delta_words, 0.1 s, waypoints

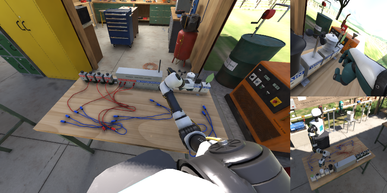R 300 519 534, 23 94 26, 93 -29 22, 10, tips 18 29 107, 18 65 108, 6 43 74, -10 40 66, -21 39 60. Base. Head -22 48. Camera 635, 0 75 66, 100 0 0

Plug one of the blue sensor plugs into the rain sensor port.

R left 24 near 2 tipnear 3 ccw 10 open 1t500500500i500500500m499501499r500500499l500500500 B500500500 E501500
